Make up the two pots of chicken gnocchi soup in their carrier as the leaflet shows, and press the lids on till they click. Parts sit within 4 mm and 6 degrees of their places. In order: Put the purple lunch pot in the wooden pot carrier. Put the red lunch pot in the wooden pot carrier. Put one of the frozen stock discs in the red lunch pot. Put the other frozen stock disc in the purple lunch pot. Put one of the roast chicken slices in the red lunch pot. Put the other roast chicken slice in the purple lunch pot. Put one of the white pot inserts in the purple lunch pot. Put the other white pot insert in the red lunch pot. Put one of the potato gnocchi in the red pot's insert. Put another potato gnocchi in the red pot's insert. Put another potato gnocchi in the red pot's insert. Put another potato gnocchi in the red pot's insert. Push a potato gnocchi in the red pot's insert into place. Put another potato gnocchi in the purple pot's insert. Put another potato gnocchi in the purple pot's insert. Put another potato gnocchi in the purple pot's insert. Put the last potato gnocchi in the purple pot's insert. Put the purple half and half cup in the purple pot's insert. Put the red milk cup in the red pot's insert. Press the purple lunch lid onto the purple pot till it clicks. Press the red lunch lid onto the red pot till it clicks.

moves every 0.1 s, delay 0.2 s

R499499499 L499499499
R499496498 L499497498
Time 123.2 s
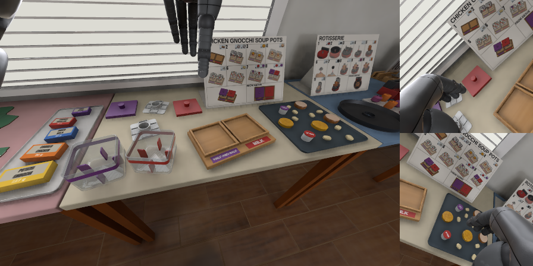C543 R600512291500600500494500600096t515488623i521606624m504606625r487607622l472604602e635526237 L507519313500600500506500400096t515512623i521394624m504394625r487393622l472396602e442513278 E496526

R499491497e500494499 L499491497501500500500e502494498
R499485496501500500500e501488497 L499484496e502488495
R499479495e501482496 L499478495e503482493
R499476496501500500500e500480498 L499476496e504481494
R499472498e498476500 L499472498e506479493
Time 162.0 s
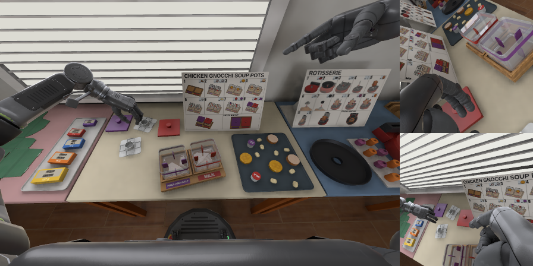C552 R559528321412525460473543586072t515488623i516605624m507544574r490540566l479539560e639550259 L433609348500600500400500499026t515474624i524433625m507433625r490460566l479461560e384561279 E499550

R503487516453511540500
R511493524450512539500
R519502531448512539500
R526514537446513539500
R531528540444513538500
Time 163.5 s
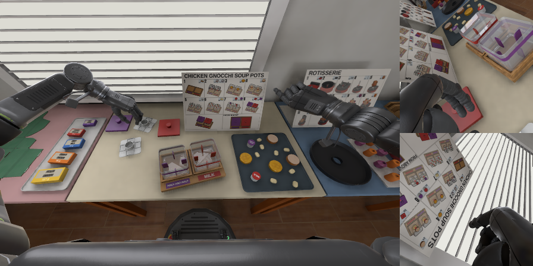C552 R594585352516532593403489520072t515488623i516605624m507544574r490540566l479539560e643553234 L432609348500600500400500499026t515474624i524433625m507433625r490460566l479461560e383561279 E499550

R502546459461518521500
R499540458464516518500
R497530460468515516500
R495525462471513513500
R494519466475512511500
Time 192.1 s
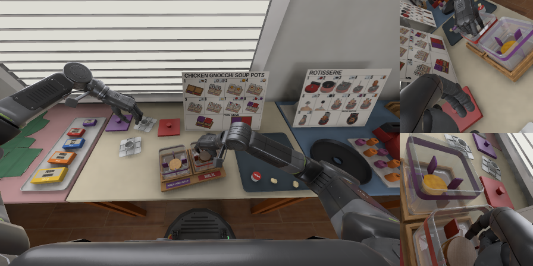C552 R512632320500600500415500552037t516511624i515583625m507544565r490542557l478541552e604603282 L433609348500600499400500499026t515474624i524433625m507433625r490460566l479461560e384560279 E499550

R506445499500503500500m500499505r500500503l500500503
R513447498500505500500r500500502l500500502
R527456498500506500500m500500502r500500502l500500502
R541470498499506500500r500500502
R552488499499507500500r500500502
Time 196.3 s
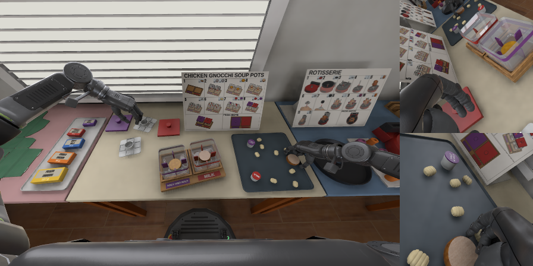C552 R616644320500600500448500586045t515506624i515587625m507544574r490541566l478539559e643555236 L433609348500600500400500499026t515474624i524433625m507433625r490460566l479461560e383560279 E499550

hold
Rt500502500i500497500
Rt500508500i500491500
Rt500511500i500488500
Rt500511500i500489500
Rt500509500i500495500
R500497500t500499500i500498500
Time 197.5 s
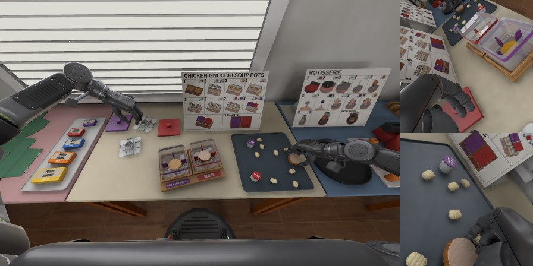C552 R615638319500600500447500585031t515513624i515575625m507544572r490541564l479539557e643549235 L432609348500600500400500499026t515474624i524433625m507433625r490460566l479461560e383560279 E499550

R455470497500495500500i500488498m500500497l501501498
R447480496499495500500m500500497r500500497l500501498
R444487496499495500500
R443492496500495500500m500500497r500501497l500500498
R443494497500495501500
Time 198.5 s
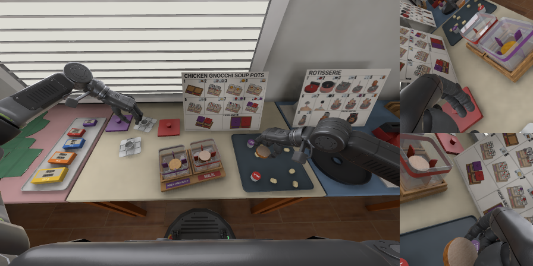C552 R565620317500600500432500574030t515514625i515576625m507544564r490541557l478541552e638577250 L433609348500600500400500499026t515474624i524433625m507433625r490460566l479461560e384560279 E499550

R443494496501495500500
R443494495500495500500
R442494495500494500500
R442494496500494501500
R443495496500495501500
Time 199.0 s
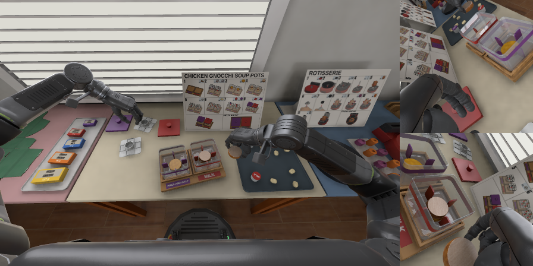C552 R535617315500600500426501567031t515514625i515576625m507545563r490542556l478542551e619596273 L433609348500600500400500499026t515474624i524433625m507433625r490460566l479461560e384560279 E499550

R444494496500495500500
R444494495501495500500
R444494495501495500500
R444495495500494501500
R446497496500495501500
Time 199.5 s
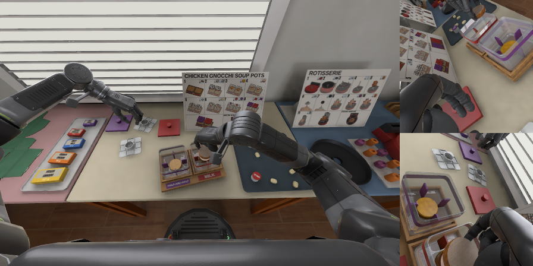C552 R506615313500600500420500560031t515514625i515575625m507545563r490542556l478542551e591603291 L433609348500600499400500499026t515474624i524433625m507433625r490460566l479461560e384560279 E499550

R451501495500495501500
R462506496501496500500
R475510497501497500500
R488507499t502512498r499501500l500500499
hold
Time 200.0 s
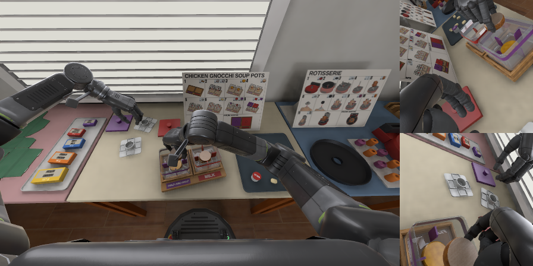C552 R481616312501600500415501553031t515514625i515575625m507545563r490542556l478542551e571603297 L433609348500600499400500499026t515474624i524433625m507433625r490460566l479461560e384560279 E499550

R501499499500500501500
hold
hold
hold
hold
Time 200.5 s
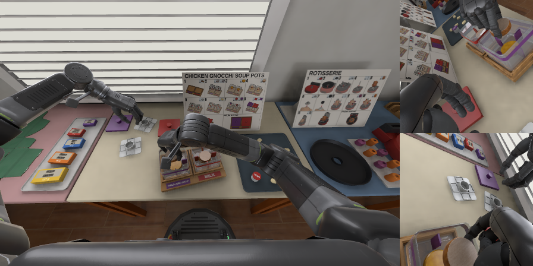C552 R479618312500600500414500552031t516514624i515575625m507545563r489543556l478542551e571604296 L433609348500600500400500499026t515474624i524433625m507433625r490460566l479461560e384560279 E499550

R503499499
hold
hold
hold
R500507500
R500515501
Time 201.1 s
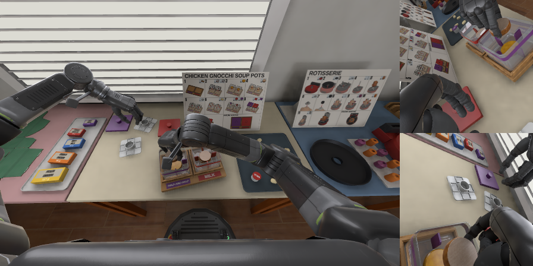C552 R480618312500600500415500552031t516514624i515575625m507545563r489543556l478542551e571604296 L433609348500600499400500499026t515474624i524433625m507433625r490460566l479461560e384560279 E499550

R500520501t500512499
R500520501
R500524500
R501527499
R501524499
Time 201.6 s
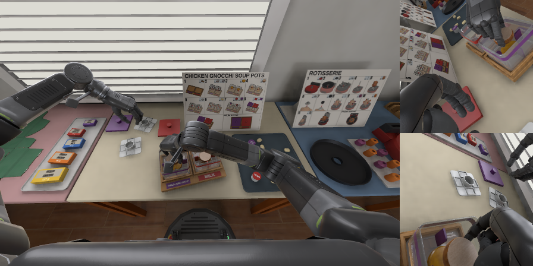C552 R479628313500600500415500552031t516514624i515575625m507545563r489543556l478542551e573608293 L433609348500600499400500499026t515474624i524433625m507433625r490460566l479461560e384560279 E499550

R501517499
R501509499
hold
hold
hold
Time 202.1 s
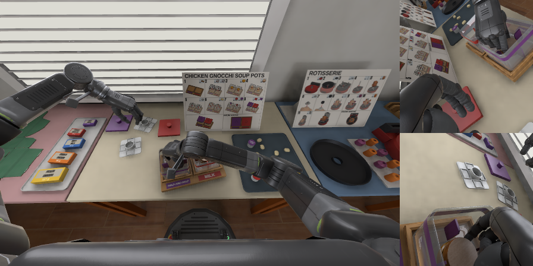C552 R479636312500600500414500552031t516514624i515575625m507545563r489543556l478542551e574611289 L433609348500600500400500499026t515474624i524433625m507433625r490460566l479461560e384560279 E499550

Lt500501501i500498501
Lt500509502i499489503m499507496
Lt500523502i497476502m498519478
Lt500532499i493469498m499521462
Lt500530497i493473496m502513459
Lm502505472
Lm500502489
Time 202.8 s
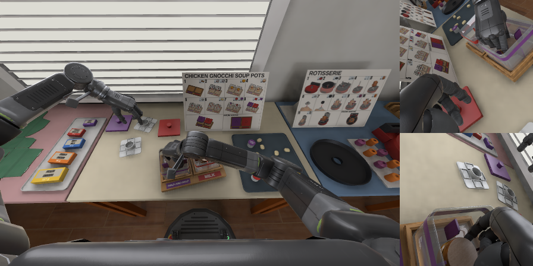C552 R479636312500600500415500552031t516514624i515575625m507545563r489543556l478542551e574611289 L433609348500600499400500499055t515499626i519405627m506454595r490460566l479461560e384560279 E499550

Lm500501495
Li499500500
hold
hold
hold
hold
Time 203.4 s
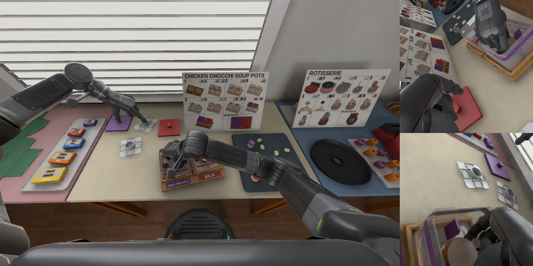C552 R479636312500600500415500552031t516514624i515575625m507545563r489543556l478542551e574611289 L433609348500600499400500499072t515512623i515394624m506456575r490460566l479461560e384560279 E499550

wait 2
Rt500509499i501492499 L499507510500494500500t500492502i500508502
Rt500503500i500498500 L497516521501487500500t500486502i500514502
R501499500500501500500t500499500i500501500 L495523529501483500500t500484501i500516501
Rt500498500i500501500 L495524532500482500500t500488500i500511500
Rt500498500i500502500 L495525534500481501500t500491500i500509500e513507514
R501497499t500498500i500502500 L495525533501480501500t500495500i500505500
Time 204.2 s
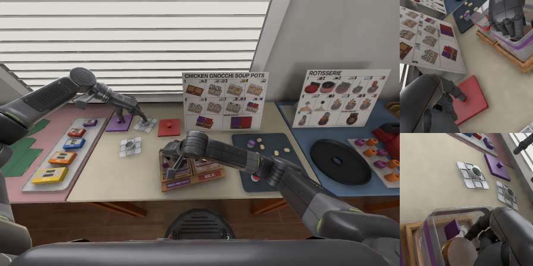C552 R479636313500600500415500553033t516513624i515577626m507545563r489543556l478542551e574611289 L431616357501600500402501481049t515498625i515410626m506456575r490460566l479461560e388564283 E499550

R501485499t500495500i500506500m500499502r500499502l500499501 L495525533501480501500t500495500
R501470499500499500500t500497500m500499506r501498503l500499503 L495525532501481500500t501486499i501512499m500500497r500499498l500499498
R501456499t500499500m500498507r501497504l501498506 L496520529501484500500t500501500i500501500m500500499r500499500l500499500
R502449499m500499507r500499506e491477521 L496516522501487501500t500502500i500498500r500500501l500500501
R505445500m500500505l501500502 L498508512501492501500m500500502r500500501l500501501
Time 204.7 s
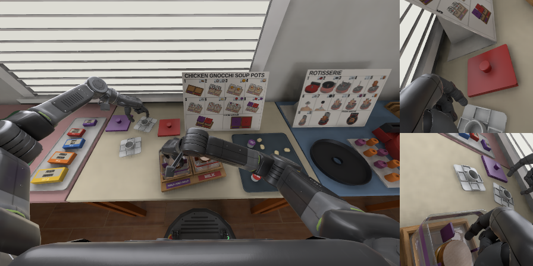C552 R479628312500600500415500552040t515508624i515583626m507544567r490541558l478540552e572607293 L428630374501600499414500450031t515485624i516422625m506456573r490460565l479461559e396569291 E499550

R512447501m500501504r500499503l500500502 L500502504m500500501
R525453504500499500500r500500502e517467519
R537462507r500500502e532468513
R548477511l500500502e543481501
R552490511r500500502
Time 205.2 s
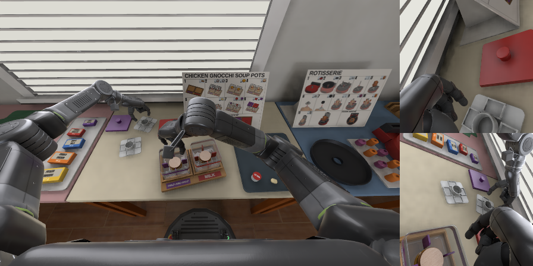C552 R486602314500600500414500551039t516509624i515583626m507544574r490540564l478539557e577592303 L427633379500600500419500442038t515490625i515417625m506456574r490459566l478461560e399570292 E499550

R555501512r500500501l501500501
R555506511l501500501
R554508511e546506471
R553508511500499500500e541506469
R554509512
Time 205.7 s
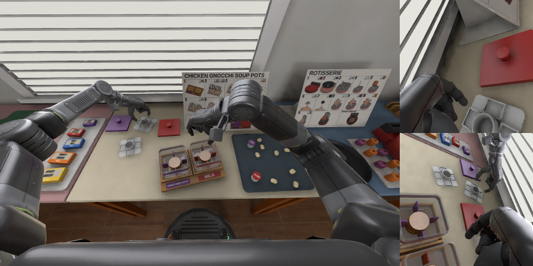C552 R513600320500600500414500551039t516509624i515583626m507544574r490540566l479539559e602592292 L427633379500600500419500442038t515490625i515417625m506456574r490459566l478461560e398570292 E499550

R555509512
R555509512
R554509512
R552508511
R548507510500499500500
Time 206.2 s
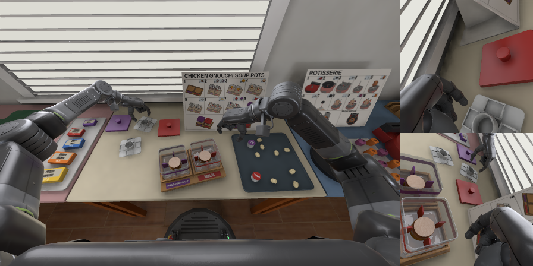C552 R540605326500600500414500550039t516509624i515583626m507544574r490540566l479539560e621590275 L427633379500600500419500442038t515490625i515417625m506456574r490459566l478461560e398570292 E499550

R539506508
R529504506
R516502503
hold
R500499499
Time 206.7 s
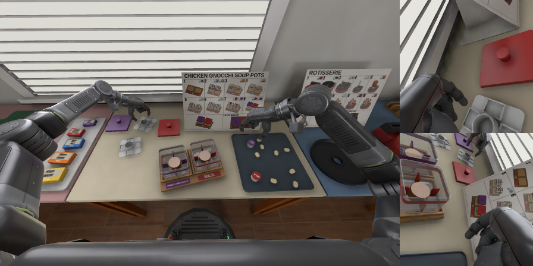C552 R560609331499600500413500550039t516509624i515583626m507544574r490540566l479539560e629586265 L427633379500600500419500442038t515490625i515417625m506456574r490459566l478461560e398570292 E499550

hold
hold
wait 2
R499499499
hold
hold
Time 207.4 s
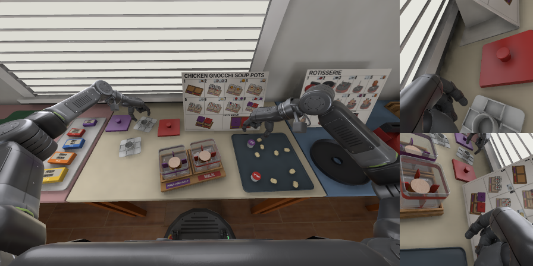C552 R561609331500600500413500550039t516509624i515583626m507544574r490540566l479539560e629586265 L427633379500600500419500442038t515490625i515417625m506456574r490459566l478461560e398570292 E499550

hold
L500511498
L500522498
L500525498
L500517500
